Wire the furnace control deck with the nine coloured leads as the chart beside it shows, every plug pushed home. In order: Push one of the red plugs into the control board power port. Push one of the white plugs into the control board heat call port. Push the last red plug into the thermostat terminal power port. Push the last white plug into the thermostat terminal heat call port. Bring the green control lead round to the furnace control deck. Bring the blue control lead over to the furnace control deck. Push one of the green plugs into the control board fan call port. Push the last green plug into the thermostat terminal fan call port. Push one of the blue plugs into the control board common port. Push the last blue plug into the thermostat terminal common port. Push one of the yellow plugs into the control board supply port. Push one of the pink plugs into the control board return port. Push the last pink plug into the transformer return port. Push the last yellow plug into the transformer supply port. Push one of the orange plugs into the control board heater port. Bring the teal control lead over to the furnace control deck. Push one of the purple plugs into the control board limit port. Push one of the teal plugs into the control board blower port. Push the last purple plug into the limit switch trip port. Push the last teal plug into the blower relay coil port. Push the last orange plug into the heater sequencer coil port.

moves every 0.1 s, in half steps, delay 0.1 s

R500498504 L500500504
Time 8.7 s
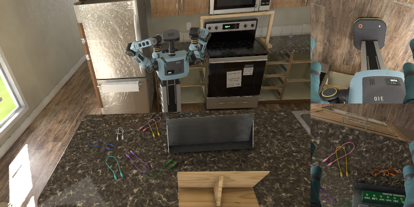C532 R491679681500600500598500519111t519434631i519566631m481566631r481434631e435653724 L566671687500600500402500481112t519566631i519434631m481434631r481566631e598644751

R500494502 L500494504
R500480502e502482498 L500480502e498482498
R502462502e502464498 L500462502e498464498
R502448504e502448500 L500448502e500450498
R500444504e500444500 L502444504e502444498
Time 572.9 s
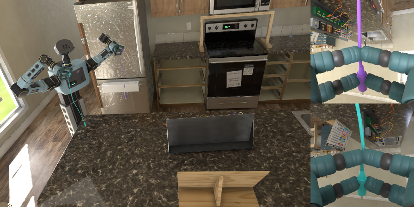C532 R333660615576558469537500593000t519496608i519506608m481509607r481490607e233674611 L414660722573557462546501589000t519504607i519494607m481490606r481510606e377672806

B501502498
B501502498
B500503498
B501504497
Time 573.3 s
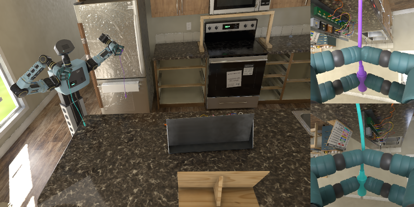C532 R333660614575558469538500593000t519496608i519506608m481509607r481490607e233674612 L415660721573557462546501589000t519504607i519494608m481490606r481510606e378672805

B501505496
B501505496
B501506496
B502507495
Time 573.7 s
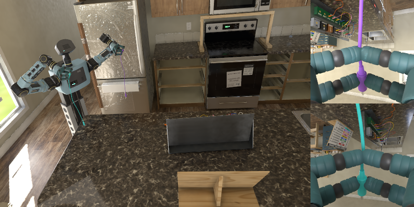C532 R333660615575558468539500592000t519496608i519506608m481509607r481490607e234674614 L416660721572557461547501588000t519504607i519494608m481490606r481510606e380672806

B502507494
B502507494
B502508494
B502508494
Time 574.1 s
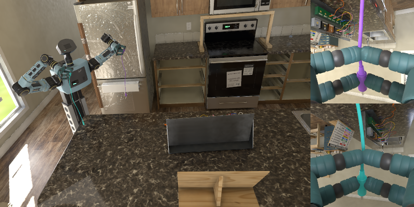C532 R334660616575558467540500591000t519496608i519506608m481509607r481490607e234674616 L418660721572557460549501587000t519504607i519494608m481490606r481510606e384672806

B502509493
B502509493
B502509492
B503510492
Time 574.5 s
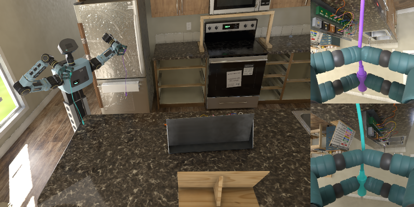C532 R334660617574558466542500591000t519496608i519506608m481509607r481490607e235674620 L421660720571557458550501586000t519504607i519494607m481490606r481510606e388672806

B503510492
B503510492
B502510492
B502511492
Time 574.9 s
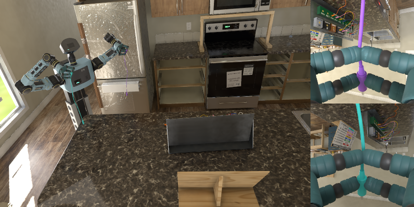C532 R335660619573558464544500590000t519496608i519506608m481509607r481490607e236674623 L424660720570557456553501585000t519504607i519494607m481490606r481510606e394672806

B503511492
B503511492
B503510492
B502510492
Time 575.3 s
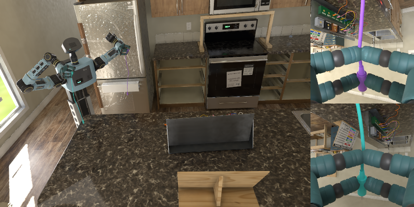C532 R336660620572558462547500588000t519496608i519506608m481509607r481490607e237674627 L428660719569557455555501584000t519504607i519494607m481490606r481510606e399672806

B502510492
B503510492
B503510492
B502510492
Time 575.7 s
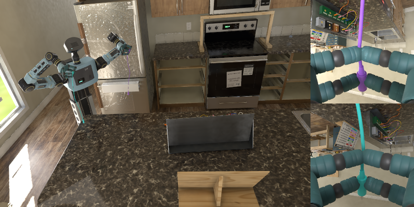C532 R337660622571558460549500587000t519496608i519506608m481509607r481490607e238674631 L431660718567557453557501582000t519504607i519494607m481490606r481510606e405672806

B502510492
B503509493
B502509493
B502508494
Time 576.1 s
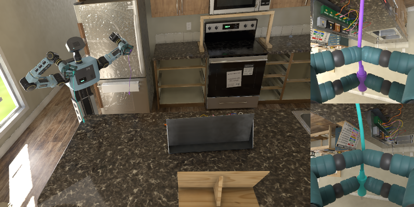C532 R338660623570558459551500586000t519496608i519506608m481509607r481490607e239674635 L434660717566557452559501581000t519504607i519494607m481490606r481510606e410672806

B502508494
B502508494
B502507494
B502506495
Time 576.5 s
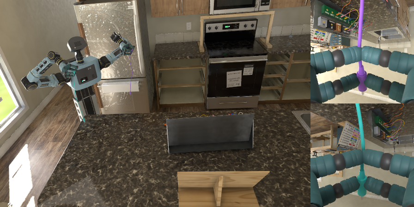C532 R339660624569558457553500585000t519496608i519506608m481509607r481490607e240674638 L437660716565557450560501580000t519504607i519495607m481490606r481510606e414672806

B501506496
B501505496
B501505496
B501504497
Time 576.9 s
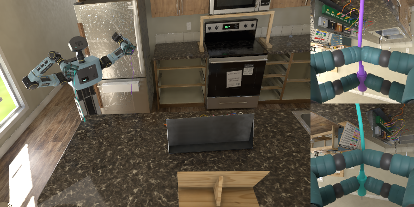C532 R339660625569558456554500584000t519496608i519506608m481509607r481490607e241674640 L439660716565557449561501579000t519504607i519495607m481490606r481510606e417672805

B501503498
B501503498
hold
B500501499
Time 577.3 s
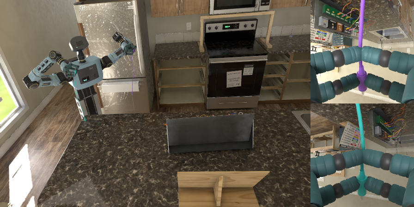C532 R340660625568558456554500584000t519496608i519506608m481509607r481490607e241674641 L440660716564557449562501579000t519504607i519495607m481490606r481510606e419672805

hold
B500501499
B500502498
B501503498
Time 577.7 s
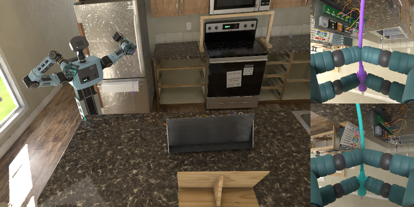C532 R340660626568558456555500584000t519496608i519506608m481509607r481490607e241674642 L440660716564557449562501578000t519504607i519495607m481490606r481510606e419672805

B501504497
B502506495
B502507494
B502508494
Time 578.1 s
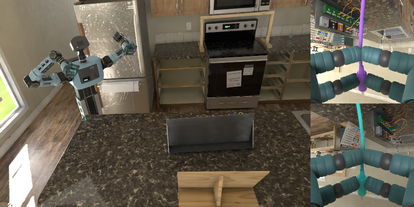C532 R340660626568558455555500583000t519496608i519506608m481509607r481490607e242674643 L441660715564557448563501578000t519504607i519495607m481490606r481510606e422672805

B502509494
B502509493
B502509492
B503510492
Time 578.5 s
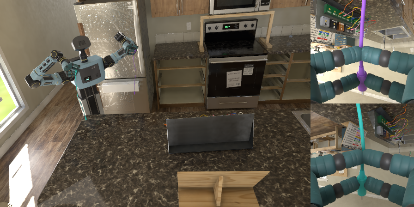C532 R341660627567558454557500582000t519496608i519506608m481509607r481490607e243674647 L444660714563557447564501576000t519504607i519495607m481490606r481510606e426672804

B503510492
B502510492
B502509493
Lr500484486 B502509494
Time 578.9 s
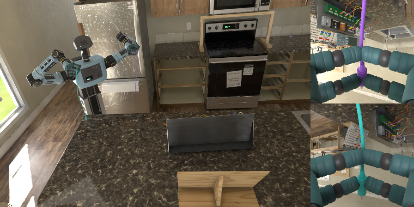C532 R342660628566558452559500581000t519496608i519506608m481509607r481490607e245674650 L447660713561557445566501575000t519504607i519495607m481491606r481509606e431672803

B502508494
Lm500517485 B502507494
B502505496
B501504497
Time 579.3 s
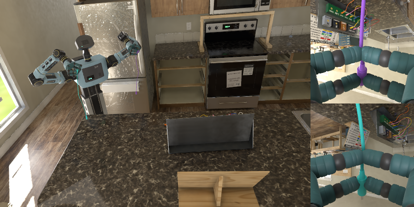C532 R343660630565558451561500580000t519496608i519506608m481509607r481490607e246674653 L450660712560557444568501574000t519504607i519495607m481491607r481509606e436672803

B500503498
hold
B500501499
B501502498
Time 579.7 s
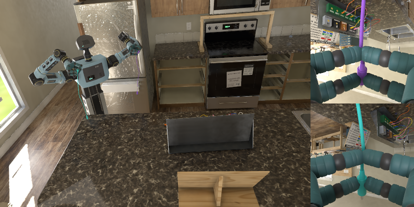C532 R343660630565558450561500579000t519496608i519506608m481509607r481490607e247674654 L450660712560557444568501573000t519504607i519495607m481491607r481509607e437672803

B501503498
B501504497
B501505496
Lr500483484 B502507495
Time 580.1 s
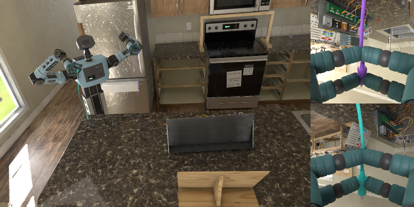C532 R343660630564558450562500579000t519496608i519506608m481509607r481490607e247674655 L451660711559557443569501573000t519504607i519495607m481491607r481509607e438672802

Rr500518484 B502508494
B502508493
Lt500487489 B502509493
B503510492
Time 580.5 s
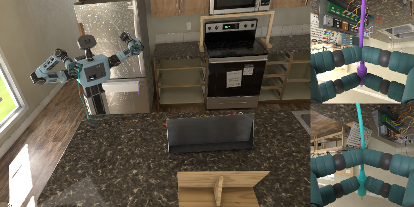C532 R344660631563558449563500578000t519496608i519506608m481509607r481490607e248674658 L453660710558557442570501571000t519504607i519495607m481491607r481509607e442672801

B503510492
Lm500518483 B502510492
B502510492
B502509493
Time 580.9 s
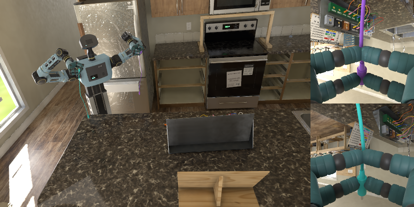C532 R346660632562558447565500576000t519496608i519506608m481509607r481490607e250674661 L457660709557557441572501570000t519504607i519495607m481491608r481509607e447672800

B502508494
B502508494
B502507494
B502506495
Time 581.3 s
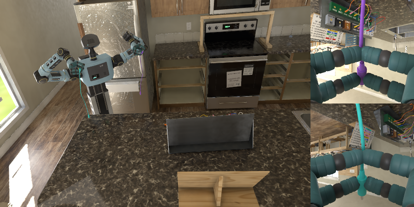C532 R346660634561558446566500575000t519496608i519506608m481509607r481490607e252674664 L459660708556557440573501568000t519504607i519495607m481491608r481509607e452672799

B501505496
B501504497
hold
hold
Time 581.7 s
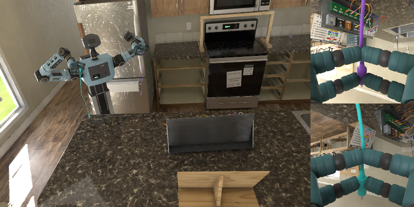C532 R347660634560558445567500574000t519496608i519506608m481509607r481490607e253674666 L461660707555557439574501567000t519504607i519495607m481491608r481509607e455672798

B500501499
B500502498
B501504497
B502505496
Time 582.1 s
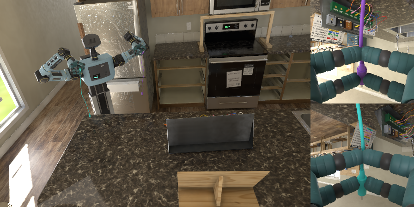C532 R347660634560558445568500574000t519496608i519506608m481509607r481490607e253674666 L460660706555557439574501567000t519504607i519495607m481491608r481509607e455672798

B502507495
B501508494
B502508494
B502509493
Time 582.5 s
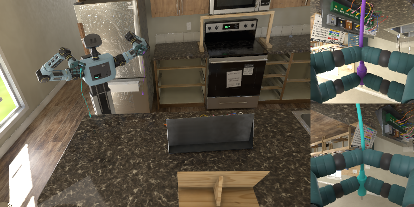C532 R348660635559558444569500573000t519496608i519506608m481509607r481490607e254674669 L463660705554557438575501566000t519504607i519495607m481491608r481509607e459672797

B502510492
B503510492
B503510493
B502510493
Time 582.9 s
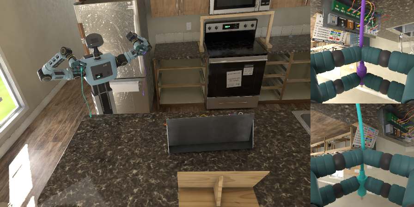C532 R349660636558558443570500571000t519496608i519506608m481509607r481490607e256674672 L465660704552557437577501564000t519504607i519495607m481491608r481509607e463672796

B502509492
B502508493
B502508494
B502508494
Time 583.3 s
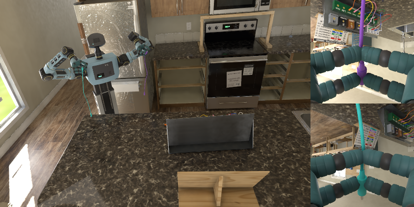C532 R350660637557558441572500569000t519496608i519506608m481509607r481490607e258674675 L468660702551557436578501563000t519504607i519495607m481491608r481509607e468672794

B502506495
B501505496
B501503497
B501502498
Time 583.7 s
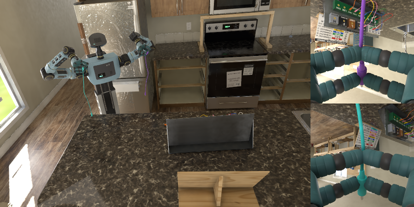C532 R351660638556558441573500568000t519496608i519506608m481509607r481490607e260674677 L470660701550557435579501561000t519504607i519495607m481491608r481509607e471672793

hold
hold
B500502499
B501504497
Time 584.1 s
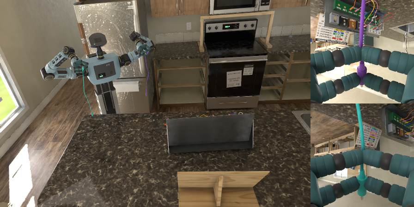C532 R351660638556558440573500568000t519496608i519506608m481509607r481490607e260674677 L470660701550557435579501561000t519504607i519494607m481491608r481509607e472672793

B501506496
B501506495
B502507494
B502508494
